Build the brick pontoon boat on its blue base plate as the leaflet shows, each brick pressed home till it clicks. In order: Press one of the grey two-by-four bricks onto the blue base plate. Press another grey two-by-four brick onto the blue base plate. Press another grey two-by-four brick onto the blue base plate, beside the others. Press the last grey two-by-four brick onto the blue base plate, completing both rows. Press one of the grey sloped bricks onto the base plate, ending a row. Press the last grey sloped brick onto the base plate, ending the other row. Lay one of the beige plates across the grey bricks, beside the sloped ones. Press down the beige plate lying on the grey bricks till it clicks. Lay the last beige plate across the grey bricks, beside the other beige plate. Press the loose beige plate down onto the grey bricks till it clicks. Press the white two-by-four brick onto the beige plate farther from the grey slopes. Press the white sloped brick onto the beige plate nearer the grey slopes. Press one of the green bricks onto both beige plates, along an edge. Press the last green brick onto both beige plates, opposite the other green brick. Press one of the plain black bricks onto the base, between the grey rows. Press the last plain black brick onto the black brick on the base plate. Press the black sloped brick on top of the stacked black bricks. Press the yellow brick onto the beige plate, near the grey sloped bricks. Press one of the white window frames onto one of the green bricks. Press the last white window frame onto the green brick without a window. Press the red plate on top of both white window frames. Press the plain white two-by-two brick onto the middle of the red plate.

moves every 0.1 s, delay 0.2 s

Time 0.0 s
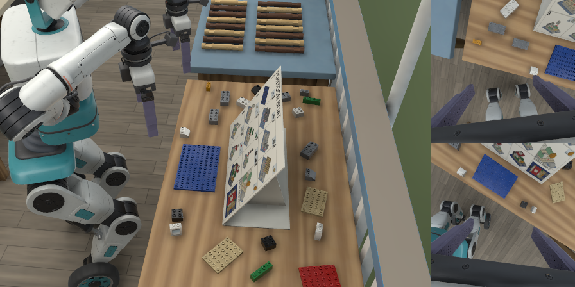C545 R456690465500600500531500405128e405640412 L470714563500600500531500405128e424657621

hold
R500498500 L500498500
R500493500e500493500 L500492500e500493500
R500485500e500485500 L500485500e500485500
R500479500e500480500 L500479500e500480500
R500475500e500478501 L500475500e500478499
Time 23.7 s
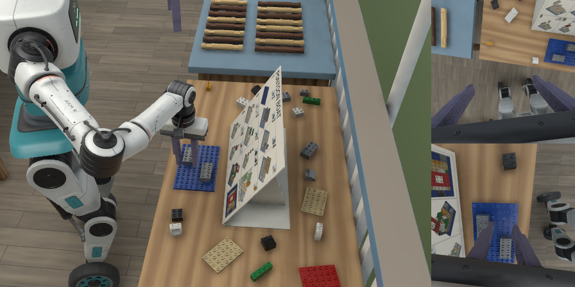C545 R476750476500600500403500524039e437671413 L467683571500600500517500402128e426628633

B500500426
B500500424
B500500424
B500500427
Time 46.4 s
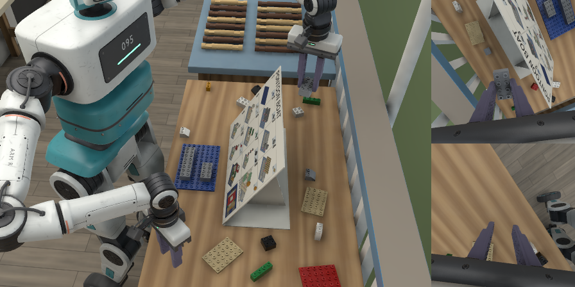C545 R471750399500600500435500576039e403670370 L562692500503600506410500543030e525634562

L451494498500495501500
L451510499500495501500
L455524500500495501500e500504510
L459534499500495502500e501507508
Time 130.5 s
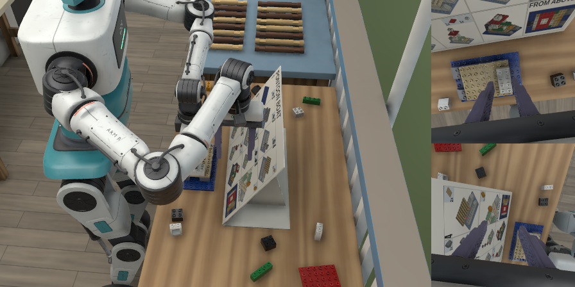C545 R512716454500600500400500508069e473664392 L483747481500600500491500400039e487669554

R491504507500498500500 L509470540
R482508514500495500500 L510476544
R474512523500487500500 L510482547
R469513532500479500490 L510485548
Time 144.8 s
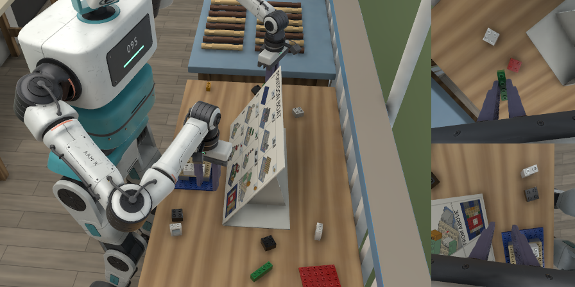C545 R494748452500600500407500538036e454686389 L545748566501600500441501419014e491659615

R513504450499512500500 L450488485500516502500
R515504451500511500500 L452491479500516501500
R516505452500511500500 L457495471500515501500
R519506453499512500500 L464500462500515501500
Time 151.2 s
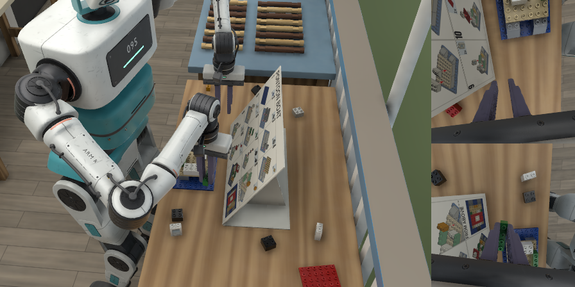C545 R493742458500600500404500528014e458683392 L505750539500600500400500508023e497662611

R501512545501491499500
R501515536501493500500
R500516525501496500500
R500513514
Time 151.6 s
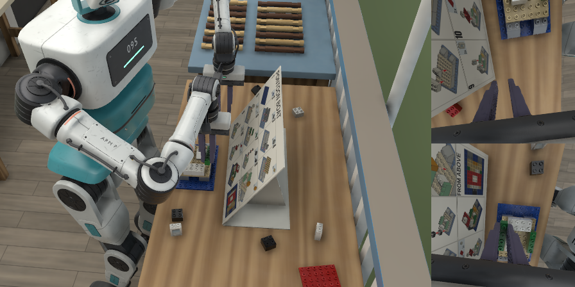C545 R493746480500600499401500512014e468686410 L505750539500600500400500508023e497662610

hold
hold
hold
R500510500
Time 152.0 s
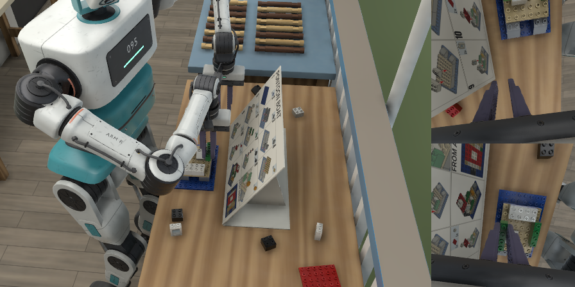C545 R493751487500600500400500509014e470688416 L505750538500600500400500508023e497662610

R500518499e495510501
R499514499
R498507499
R498505499
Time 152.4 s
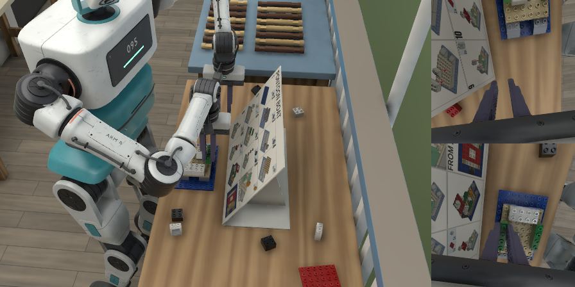C545 R493755487500600500400500509014e468690416 L505750539500600500400500508023e497662610

R499506500
R500509500
R500511500
R500511500
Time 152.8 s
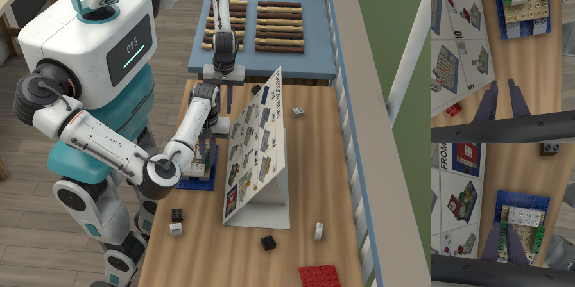C545 R493758487500600500400500509014e468691416 L505750538500600500400500508023e497662611

hold
R500505500
R500501500
R500500500
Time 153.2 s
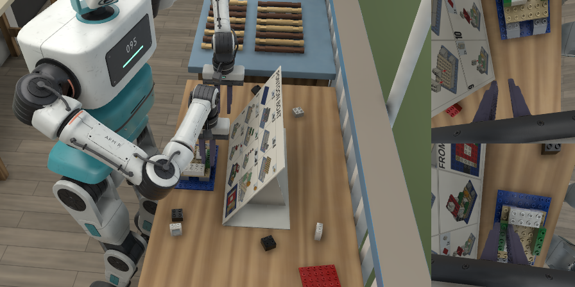C545 R493758487500600500400500509014e467692416 L505750538500600500400500508023e497662610

hold
hold
hold
R500500500500500500510
R500500500500500500509
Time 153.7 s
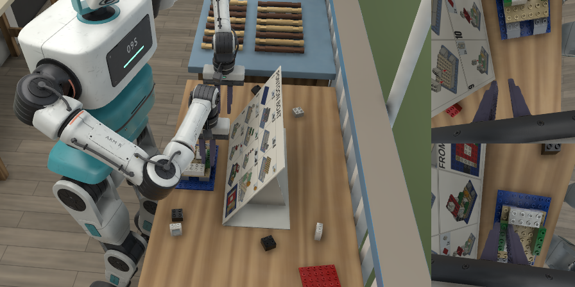C545 R493758487500600500400500509014e467692416 L505750538500600500400500508023e497662611

hold
hold
R500498500
R500488500
R499478497500501500505 L499500498500500500504
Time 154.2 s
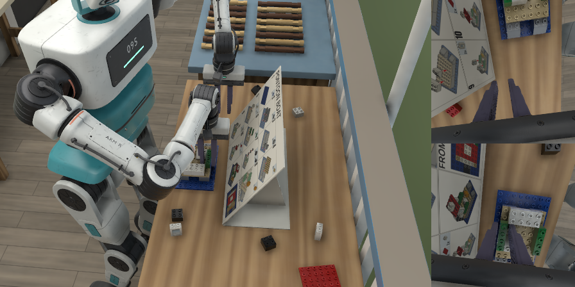C545 R493758487500600500400500509023e467692416 L505750538500600500400500508023e497662611

R497478483499508500500 L495501488
R496484468499516500512 L491502475500499500511
R496491458500525500500 L487501463
R496495453499533501515 L485501455500498500508e535515454
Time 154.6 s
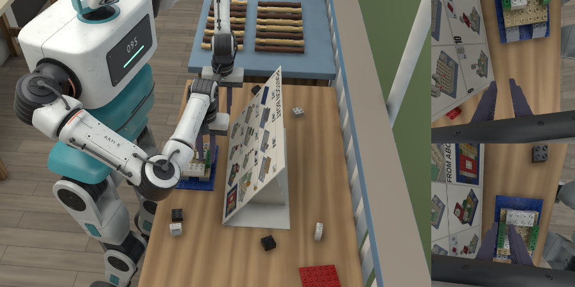C545 R492750482500600500401500517023e468689413 L504750535500600500400500508034e499663609

R497497452499536502500e475506468 L483500451500497500500e535515446
R499499452499536501506 L482500450500497500507e530516442
R500501452498536501500 L482500449500498500500
R502501453498536502500 L482500449500498500500
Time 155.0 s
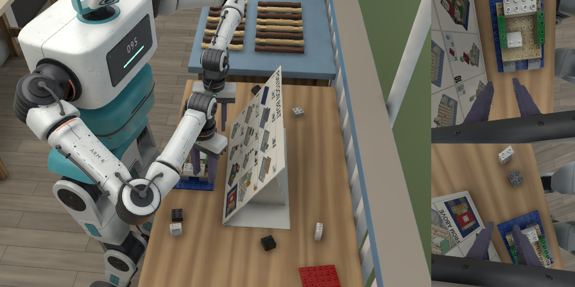C545 R490748461499600499422499562048e458690397 L497750515500600500400500504049e514669590

R504502453499537502500 L482500450499497500500
R507502452499537501500 L482500450499497500500
R510504453499536501500 L482500450499498501500
R514505455499536502503 L482501450499498501500
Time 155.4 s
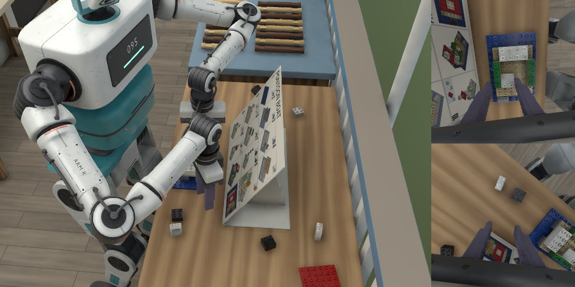C545 R492748440496600499468500595048e447690385 L489751492500600500400500500049e522677563

R521506458500536502500 L482502450500497500500e492505445
R527507462500536501500 L482502450500497499500
R533509470500536500500 L483503449499498500500
R540510480499536500500 L483506451498498500500
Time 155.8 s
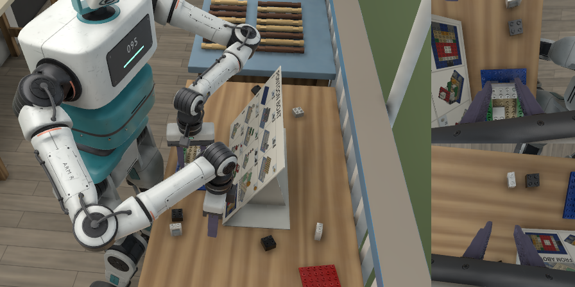C545 R500750420493600502524499597051e440689380 L481751470500600501400500496049e520681537

R545510492499536500500 L484509455499498500500
R547510502499535499500 L486511460499498500500
R545509510499533499500 L490513470
R541507515499529499500 L494514481
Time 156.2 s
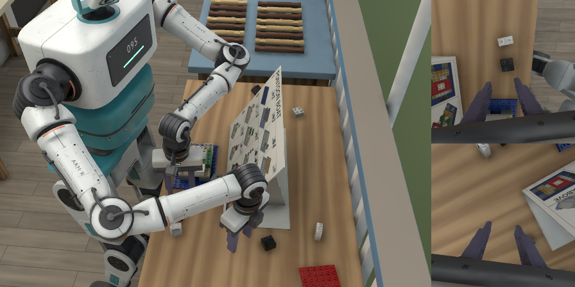C545 R517755413494600506572500570051e447689385 L473754449500600501400500493049e511683516

R533505515499519499500 L498509491
R523504512499509499500
R513501508
hold
